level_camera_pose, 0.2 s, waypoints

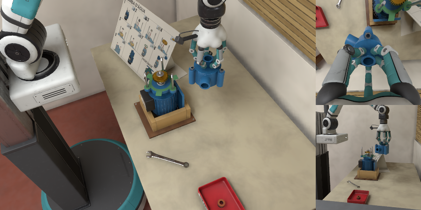R 114 650 691, 1 100 0, 59 0 81, 29, tips 0 -22 146, 21 -6 146, 13 18 146, -13 19 146, -21 -7 146. Base. Camera 973, -6 78 62, 100 8 0
R528662423501600500559500581029t500500500i500500500m500500500r500500500l500500500 B500500500

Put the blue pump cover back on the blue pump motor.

R522652427500600500555500584014t500525484i466510474m480472477r520471476l534511475
